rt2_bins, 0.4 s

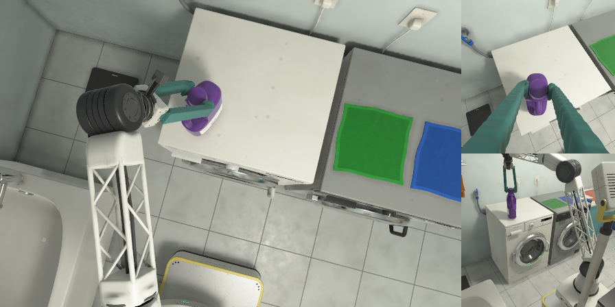R 963 208 1145, 36 -21 -91, -51 -86 0, 55. Camera 730 49 2171, 10 2 -99, 25 -97 1

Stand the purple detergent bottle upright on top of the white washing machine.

0 128 128 125 128 128 128 192
